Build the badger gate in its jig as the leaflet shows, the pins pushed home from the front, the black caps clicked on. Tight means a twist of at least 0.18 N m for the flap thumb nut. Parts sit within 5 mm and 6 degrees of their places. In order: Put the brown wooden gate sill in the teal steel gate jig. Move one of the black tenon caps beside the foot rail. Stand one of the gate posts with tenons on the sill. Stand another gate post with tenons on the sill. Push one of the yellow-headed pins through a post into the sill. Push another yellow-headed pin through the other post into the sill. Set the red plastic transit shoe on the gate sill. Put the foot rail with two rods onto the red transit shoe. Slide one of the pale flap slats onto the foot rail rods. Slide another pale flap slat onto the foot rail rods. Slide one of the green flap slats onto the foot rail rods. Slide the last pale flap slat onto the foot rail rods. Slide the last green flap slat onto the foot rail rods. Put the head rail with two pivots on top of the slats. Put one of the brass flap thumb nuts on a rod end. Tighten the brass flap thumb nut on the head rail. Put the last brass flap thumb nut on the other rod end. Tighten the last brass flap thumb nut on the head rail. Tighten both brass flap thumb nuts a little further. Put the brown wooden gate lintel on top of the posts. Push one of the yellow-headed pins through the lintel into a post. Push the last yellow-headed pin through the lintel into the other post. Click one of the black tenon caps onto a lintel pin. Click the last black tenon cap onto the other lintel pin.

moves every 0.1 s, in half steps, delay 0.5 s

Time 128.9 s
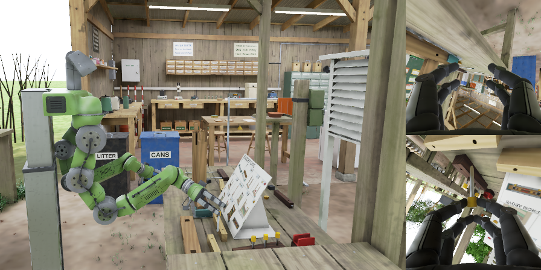C510 R519629559581540457523545586012t518484646i518512646m482505646r482495646e401635566 L437644696549559564414521547052t519534646i518466646m482466646r482534646e334632654

R465510556475474510500e478484485 L442566561482476505500e528516491
R465510556475474510500e481490484 L445568560482474505500
R465512556476474509500e486498487 L443572560482474505500
R467510557476474509500e491498487 L444572558483476503500
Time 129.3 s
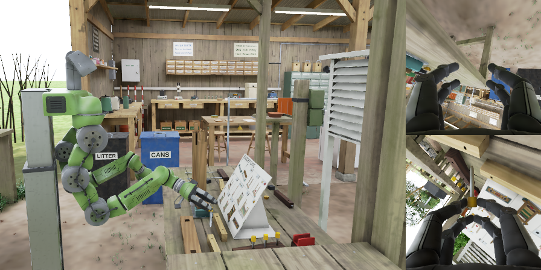C510 R511631573586539467503561579012t518484646i518512646m482505646r482495646e393635563 L425655712530573561405520524052t519534646i518466646m482466646r482534646e337633648

R467510557476474509500e495496491 L443574555483476503500
R467508557476474509500e499496493 L444574553483476503500
R467510555476472509500e501496494 L444576553484476501500
R467510555476472509500e504496497 L447572552484478501500
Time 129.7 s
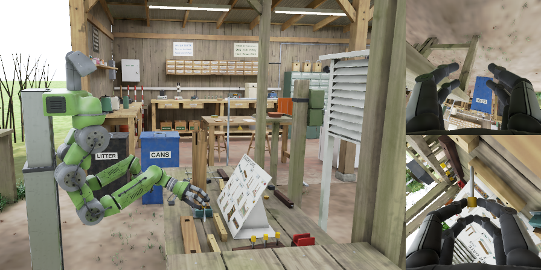C510 R504633586588540477483575564012t518484646i518512646m482505646r482495646e388633560 L412671726516582554402517502052t519534646i518466646m482466646r482534646e343636646

R467508555476474509500 L455560543487482500500
R470510554476474509500 L468544531491486500500
R470510554476472509500 L482522514
R468510554476472509500 L495504502
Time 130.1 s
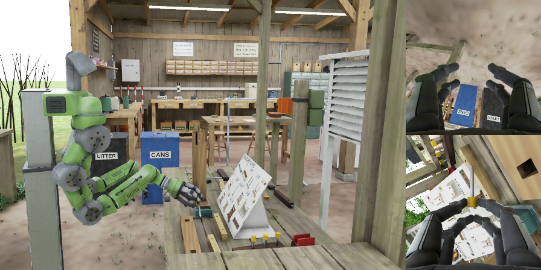C510 R497635599589543486467583544012t518484646i518512646m482505646r482495646e387632558 L400688738505590544403514482052t519534646i518466646m482466646r482534646e351638649

R469508552476474509500
R471508553476474509500
R473510553474474508500
R473508553475472506500
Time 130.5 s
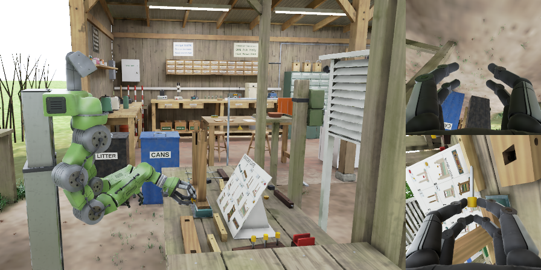C510 R490638612588547496454587520012t518484646i518512646m482505646r482495646e389631558 L390702748499594535406511467052t519534646i518466646m482466646r482534646e356640657

R471508553477472507500
R473508553476474509500
R473510553476474509500
R474510552476472509500
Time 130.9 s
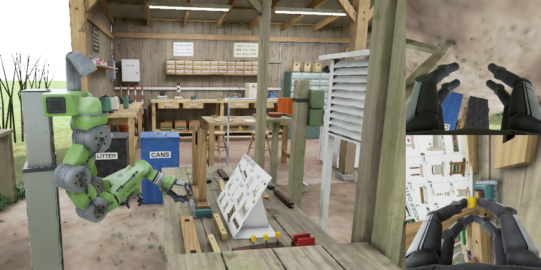C510 R484640625585553504447585494012t518484646i518512646m482505646r482495646e391630560 L389702748498594535406511466052t519534646i518466646m482466646r482534646e356640658

R474510552477472507500
R474508552477474507500
R474508552475472506500
R474508552474472508500
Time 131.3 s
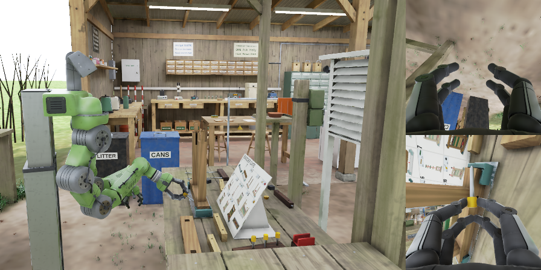C510 R478643637580559509446578467012t518484646i518512646m482505646r482495646e394629566 L390702748498594535406511467052t519534646i518466646m482466646r482534646e356640658

R474508552476472509500
R474510550477474507500
R474510550477474507500
R476508551477472507500
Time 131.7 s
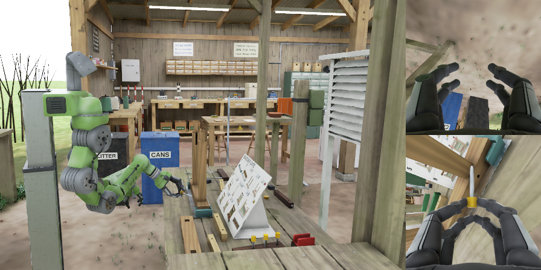C510 R472646649574566513451566443012t518484646i518512646m482505646r482495646e397627573 L390702748498594535406511467052t519534646i518466646m482466646r482534646e356640658

R478510552477472507500
R478510552477472507500
R481512551477472507500
R484512552477472507500
